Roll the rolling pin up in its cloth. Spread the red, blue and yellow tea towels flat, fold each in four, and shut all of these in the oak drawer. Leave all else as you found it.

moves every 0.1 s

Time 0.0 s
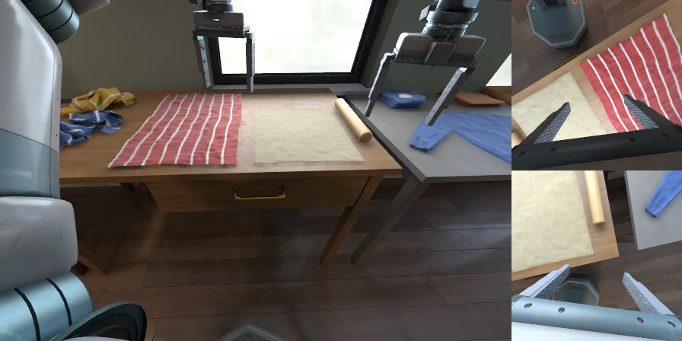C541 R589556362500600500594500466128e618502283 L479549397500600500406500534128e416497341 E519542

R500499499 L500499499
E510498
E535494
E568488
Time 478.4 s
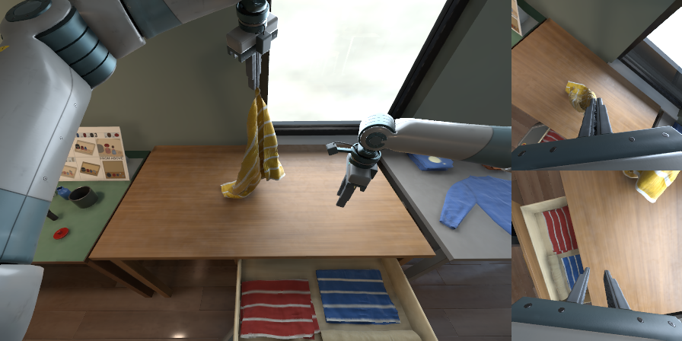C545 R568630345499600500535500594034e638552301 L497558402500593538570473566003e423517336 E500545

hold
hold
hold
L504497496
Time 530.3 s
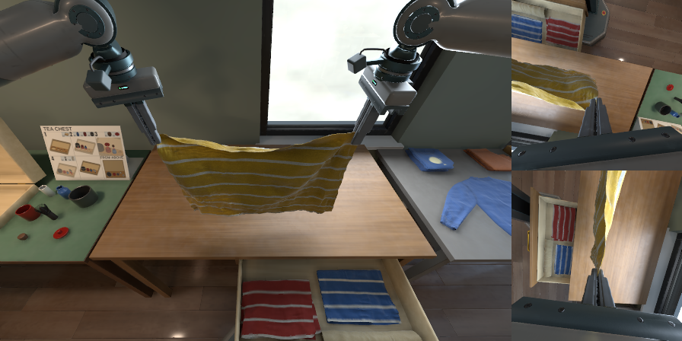C545 R566577355501599511501489599002e634515298 L431577356500599510406503466002e361533308 E500545

R501500507502499500500 L499500507502501500500
R502500513503500500500 L498500514503502500500
R503501519504500500500 L498501519504502501500
R503501526505500500500 L497501525505503501500
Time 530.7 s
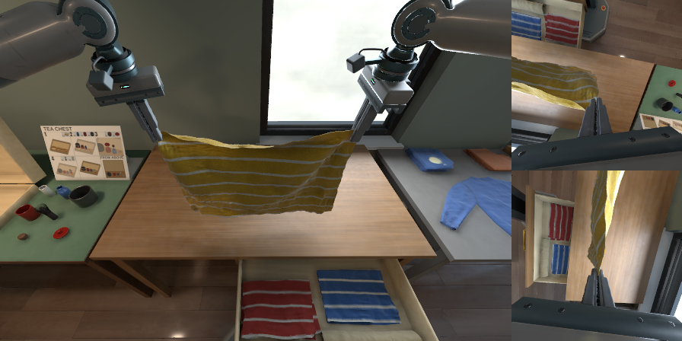C545 R566577359501599513501487599002e634515299 L431577361500599513405504468002e362534309 E500545

R504502531506500500500 L496502531506504501500
R504502537508500500500e493504510 L495503537508505501500
R504503541509500500500e492503510 L495504542509505501500
R504504545510500500500 L495504544510505501500
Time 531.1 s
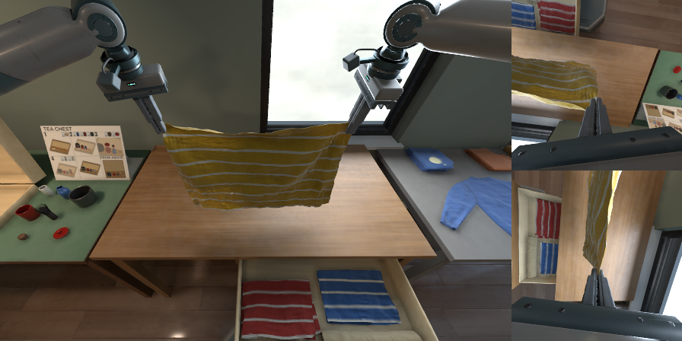C545 R568579371500598521501479598002e632517302 L430578373500598521404505474002e363535311 E500545

R504505546510500500500 L495505545510505502500
R504505546510500500500 L496505546510505502500e510504510
R503506546510499500500 L497505546510505502500
R502505546510499501500 L498505546510505501500
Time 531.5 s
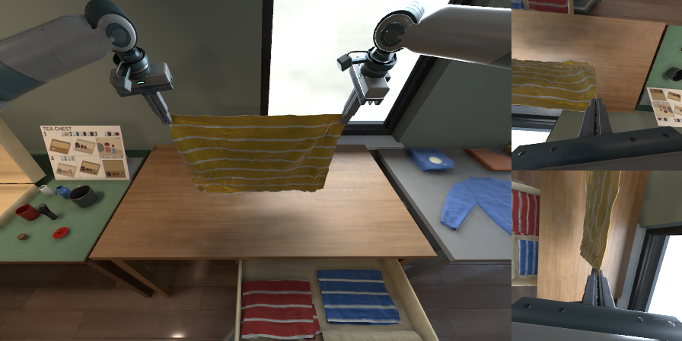C545 R569580388500595531501469595002e629519306 L429580389500595531402506480002e366537314 E500545

R501506545510500501500e488509515 L499506545510505501500
R500506545511500500500e487508515 L499506546511503501500
R500507546511500500500e486509516 L500507546511501500500
R500507546511500500500e486511516 L500507546512500500500
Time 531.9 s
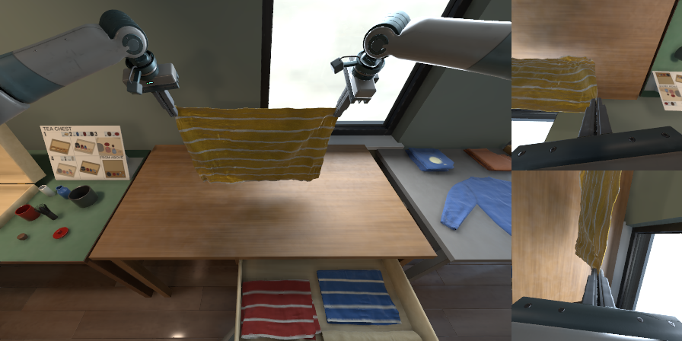C545 R569583404500591542500458591002e625522310 L429583405501591542401507485002e370540317 E500545

R500507546511500500500 L500508545511500500500
R500508545512500500500 L500508545511500500500
R500509545512500500500 L500508545511500500500
R500510544512500500500 L500510545512500500500
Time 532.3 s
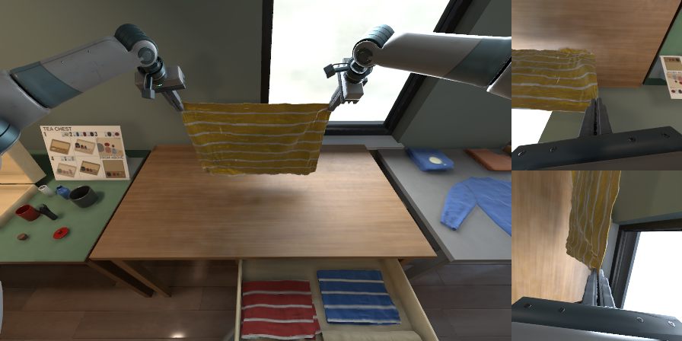C545 R570587420500585553500447585002e621527316 L429586421501585553401509487002e374544321 E500545

R500511544512500500500e482518518 L500510544512500500500
R499512544512500500500e481517517 L499512543512499500500e517514513
R499513542511500500500 L500513542511499500500e518514512
R499514538510500500500 L500515538510500500500e517515511
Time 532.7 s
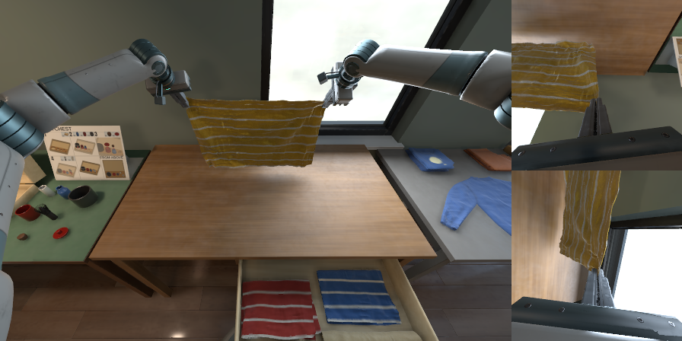C545 R569591436500578563500437578002e615532321 L429591437501578563401511488002e379548324 E500545

R500515532509500500500 L500515533509500500500
R500515526508500501500 L500514526508500500500
R500513520507501501500 L500513521507500500500
R500510515505500500500 L500509515505500500500
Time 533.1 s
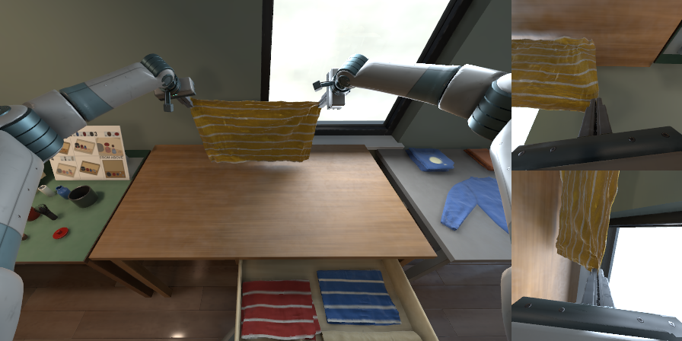C545 R570597446500572569500431572002e611538324 L429596447501571570401512489002e384553327 E500545

R500506510504500500500 L500507510504499500500
R500503505 L500503505
hold
hold
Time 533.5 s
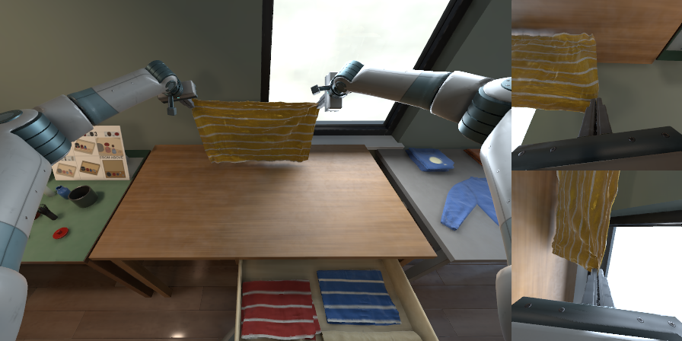C545 R570599449500570572500428570002e610540325 L429598451501569572401513489002e385555328 E500545

hold
hold
hold
hold
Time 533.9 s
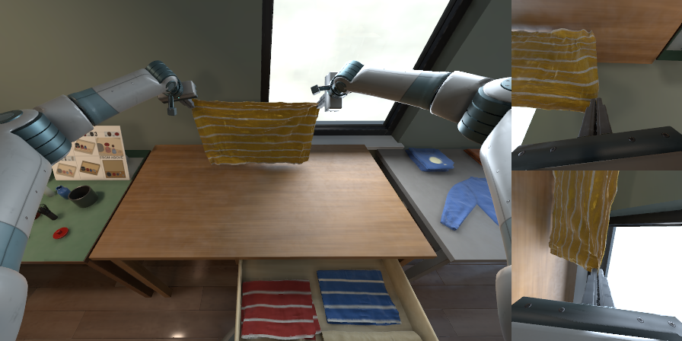C545 R570599449500570572500428570002e610540325 L429598451501569572401513489002e385555328 E500545

hold
hold
hold
hold
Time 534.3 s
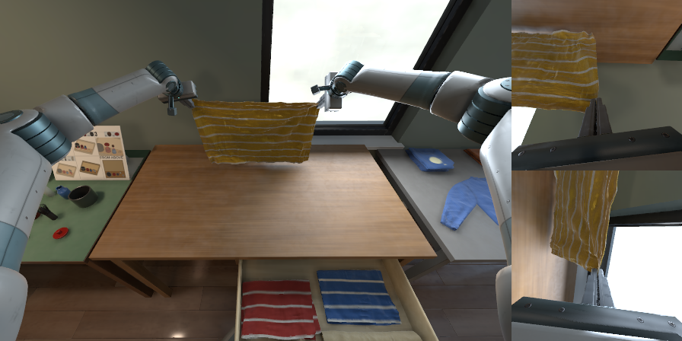C545 R570599449500570572500428570002e610540325 L429598451501569572401513489002e385555328 E500545

hold
hold
hold
hold
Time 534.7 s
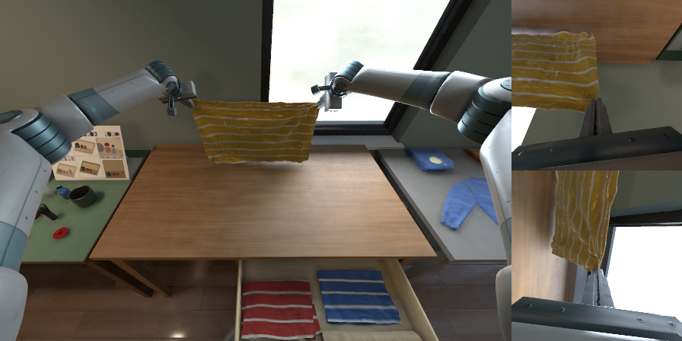C545 R570599449500570572500428570002e610540325 L429598451501569572401513489002e385555328 E500545

hold
hold
R500501493 L500501493
R500504488 L500504488
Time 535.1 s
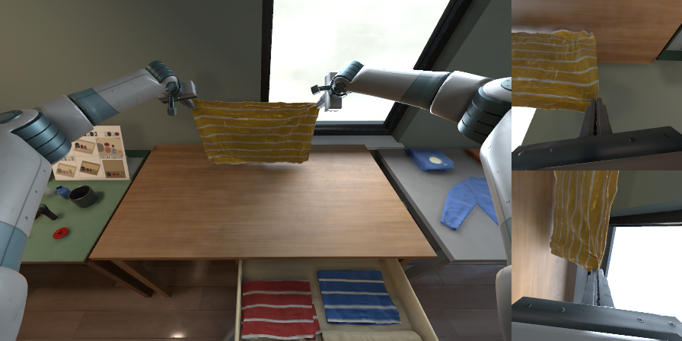C545 R569599449500570572500428570002e610540325 L429598450501569572401513489002e385555327 E500545

R500507480 L500508479
R500510473500501500500 L500511473
R499515466 L500515466e480509486
R499519461 L500519461e478510484
